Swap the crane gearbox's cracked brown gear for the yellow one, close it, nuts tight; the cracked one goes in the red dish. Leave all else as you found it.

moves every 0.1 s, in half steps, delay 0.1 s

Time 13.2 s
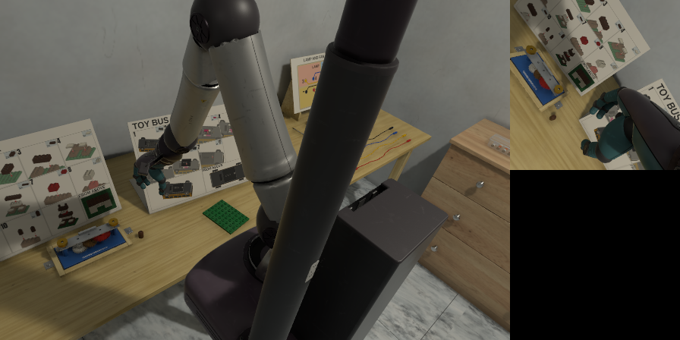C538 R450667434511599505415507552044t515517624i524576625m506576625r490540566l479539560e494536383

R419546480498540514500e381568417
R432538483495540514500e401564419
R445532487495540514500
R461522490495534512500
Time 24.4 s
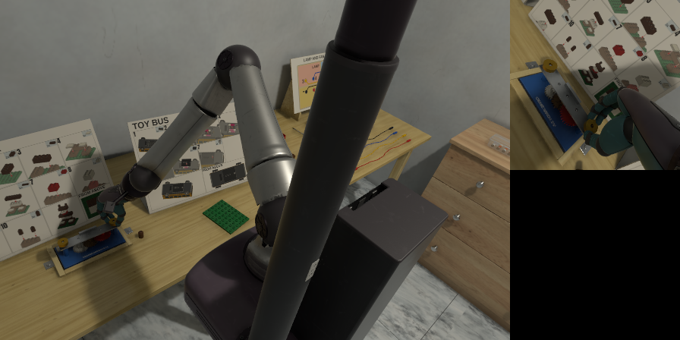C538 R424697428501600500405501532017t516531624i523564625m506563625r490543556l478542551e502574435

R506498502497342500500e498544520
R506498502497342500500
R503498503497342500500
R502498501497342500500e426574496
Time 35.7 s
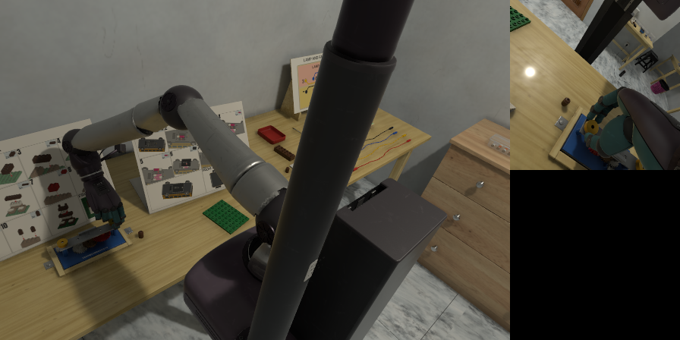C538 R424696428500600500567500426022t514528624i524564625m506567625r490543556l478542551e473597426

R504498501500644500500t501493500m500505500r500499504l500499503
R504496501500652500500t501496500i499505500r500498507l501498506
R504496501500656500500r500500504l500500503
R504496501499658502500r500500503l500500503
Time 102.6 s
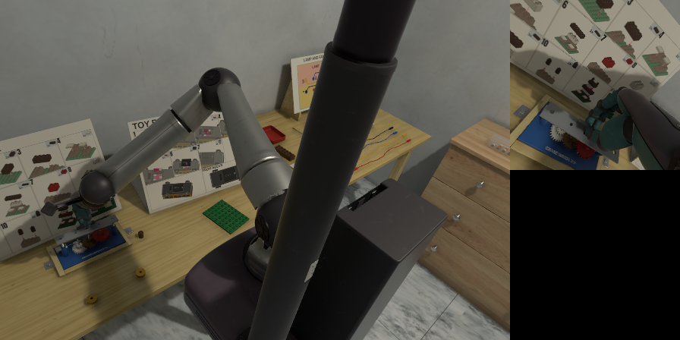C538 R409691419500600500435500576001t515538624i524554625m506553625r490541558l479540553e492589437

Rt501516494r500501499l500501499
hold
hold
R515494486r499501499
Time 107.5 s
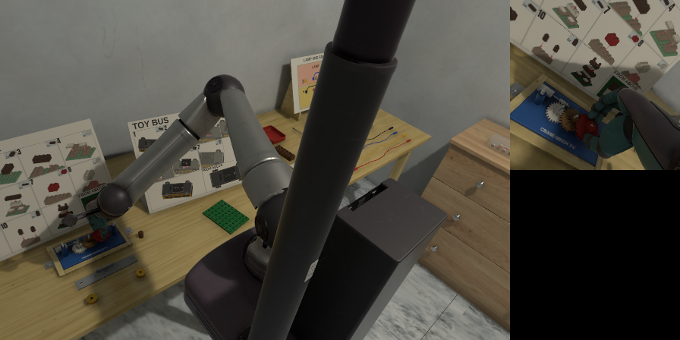C538 R417702422500600500434500575025t515527624i524567625m507567625r490540566l479539560e495594439

hold
R503498497
hold
hold
R503498500
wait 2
Rt500510500i500490500m500490500
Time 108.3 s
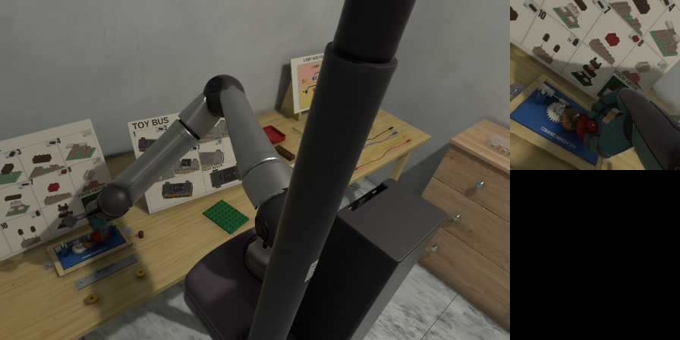C538 R417702422500600500434500575025t515527624i524567625m507567625r490540566l479539560e495594439

Rt501504499i500499500m500498499l500500499
Rt500503500i500497500m500496500
Rt500503500i500495500m500496500
Rt500502500i500496500m500496500
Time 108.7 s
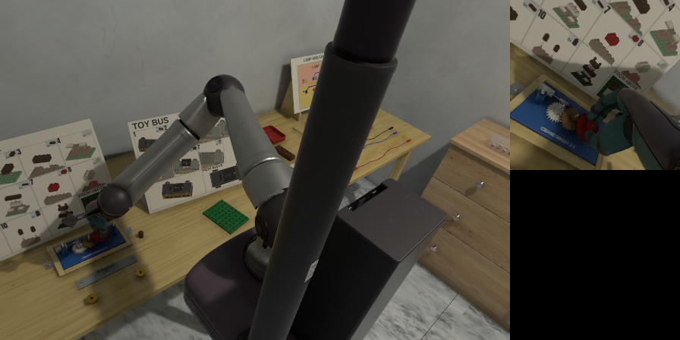C538 R417702422500600500434500575015t515532624i524563625m507562625r490540566l479539559e495594439

Rt500503500m500496500
Rt501504499i499497499m500498499
Rt501511497i499494498m499496498r500501498l500501498
Rt501512496m499495497r500500497l501500497
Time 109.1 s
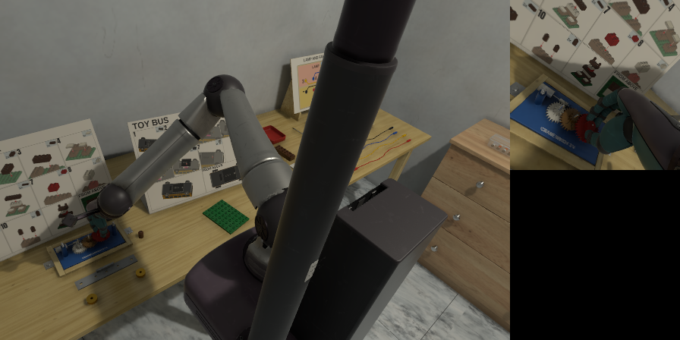C538 R417702422500600500434500575011t515533624i524560626m507558625r490540566l479539559e495594439

Ri499494498r500500497l501500497
R501494498i498492498m500496499r500500497l501501498
R501486498t502510497r500500497l500500498
R501478498r500500497l500500498e509490502
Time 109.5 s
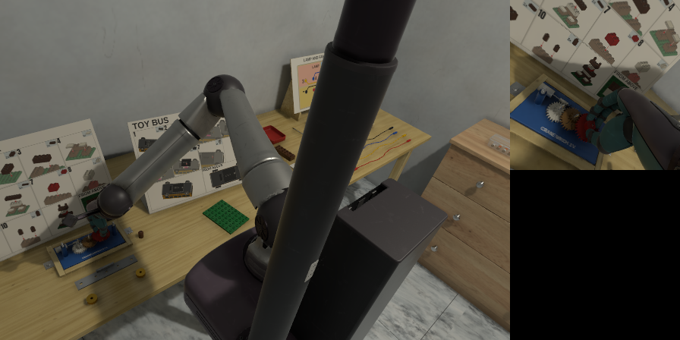C538 R417701422500600500434500575008t514535624i524561626m506557624r490540562l479540556e495594439

R503470500
R503466500i499492497r500501497l500501498
R503466500
R503470500
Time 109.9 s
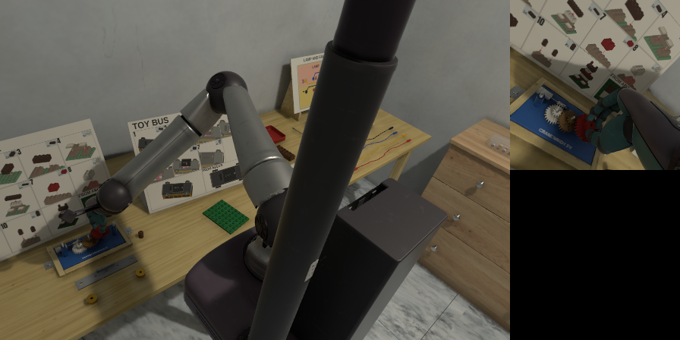C538 R417697421500600500434500575008t514535624i524560626m506556625r490541559l479540553e496591440

Rm500498499r500501498l500501498
hold
hold
Rr499502499
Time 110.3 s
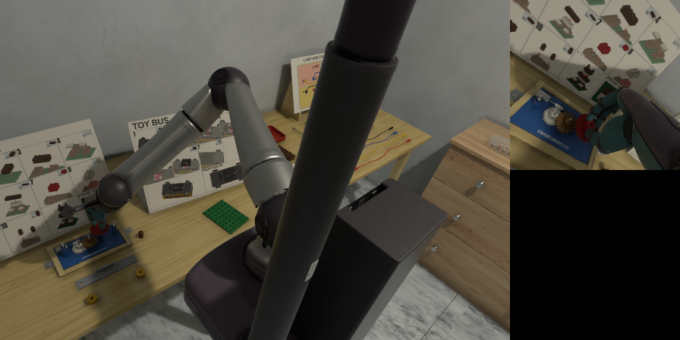C538 R417694422500600500434500575008t514535624i524560626m506556625r490542556l478541551e497588439

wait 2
R510494485
R521490467
R536490444e498496499
R547496425e491504498
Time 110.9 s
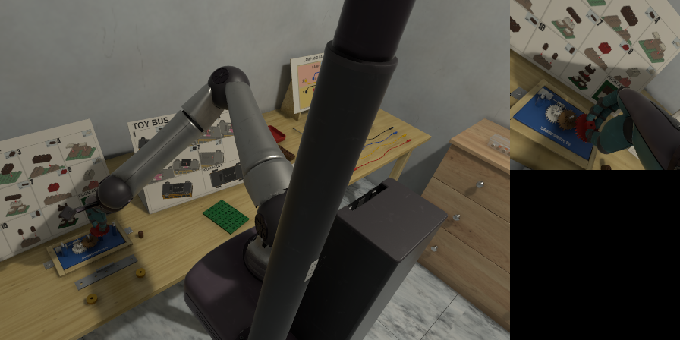C538 R418694419500600500434500575008t514535624i524560626m506556625r490543556l478541551e497588439

R560510404e481516497
R568522392e467528492
R572532388e455542487
R569538391e448550486
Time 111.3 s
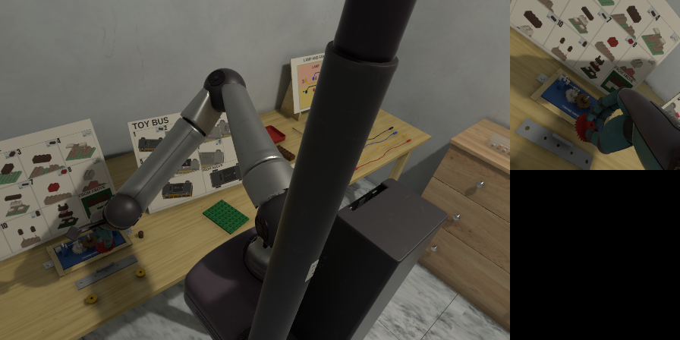C538 R427695405500600500434500575008t514535624i524560626m506556625r490543556l478541551e495589438

R563538401e447554485
R555538413e446560479
R542542433
R531546453
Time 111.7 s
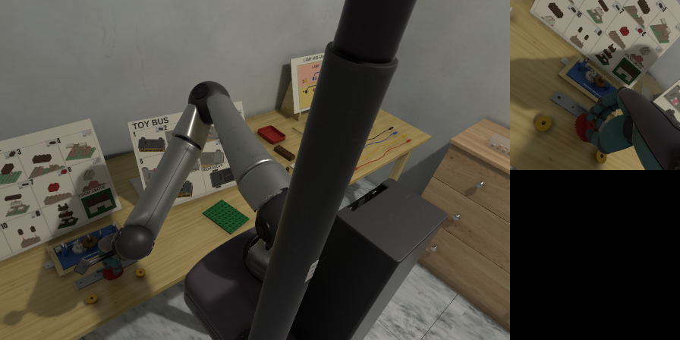C538 R436701390500600500434500575008t514535624i524560626m506556625r490543556l478541551e487597436

R518544473i498491497
R511538488
R505524494
R504514498
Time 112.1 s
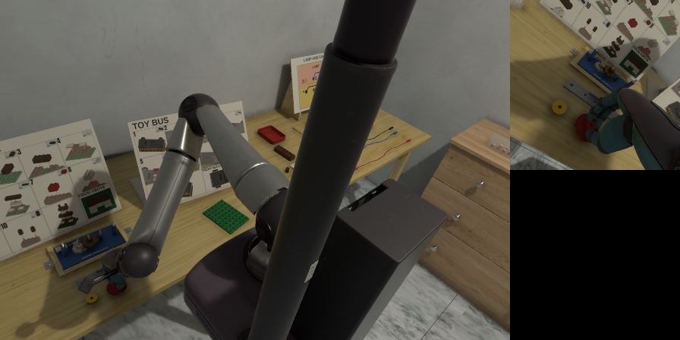C538 R439708385500600500434500575008t514535624i524560626m506556625r490543556l478541551e482605434

R503504500
hold
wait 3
Rt501505499i499495499m500499500
Rt500501500i500499500m500499500
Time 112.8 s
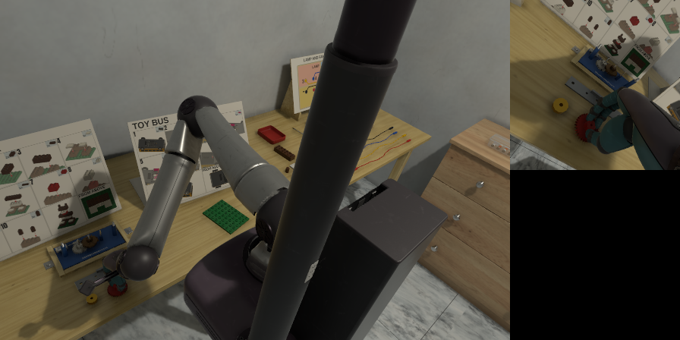C538 R439709385500600500434500575008t514535624i524560626m506556625r490543556l478541551e481606434

Rt500498500i500502500m500502500
Rt500496500i500504500m500504500
Rt500493500i500507500m500510500r500499502l500499501
Rt501494500i499505499r501497503l501497503
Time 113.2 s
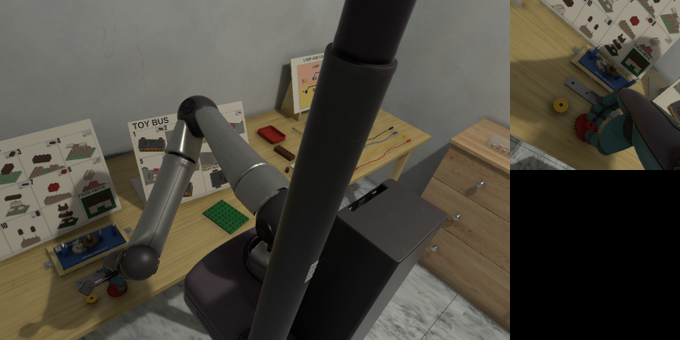C538 R439709385500600500434500575015t514532624i524563626m506560625r490543556l478541551e481606434

Rt501497500r500499505l501498505
Rr500499503
R503488500r500501505l500500502
R503468500l500501503
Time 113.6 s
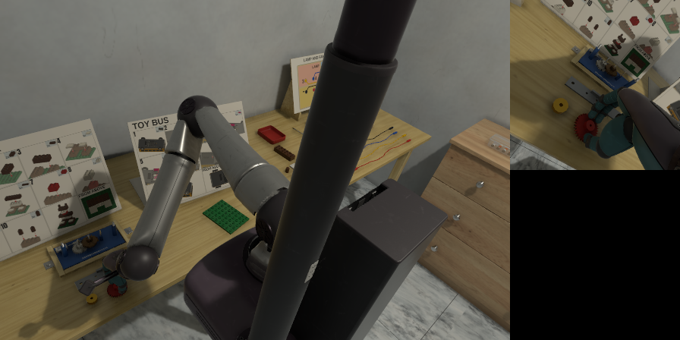C538 R439709385500600500434500575025t515527624i523567625m506567625r490541561l479539556e481606434

R494446510l500500504
R478432526r500500502l500500503e530440511
R458430548e544432517
R438432571r500499501e552432519
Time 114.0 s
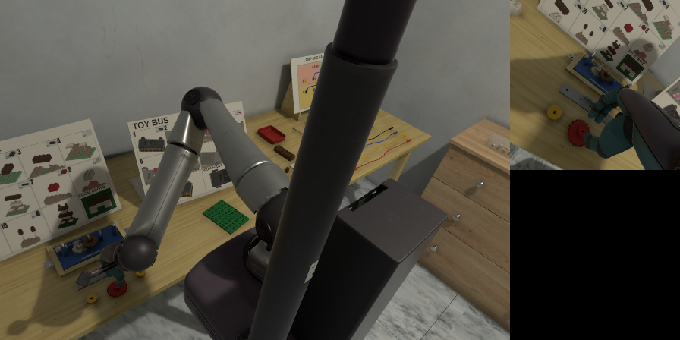C538 R437702387500600500434500575025t515527624i523567625m506567625r490542565l478539559e483600434

R422438589l501500500e552436516
R413444599r500499501e545446510
R409456601e534458506
R408468602e520480504
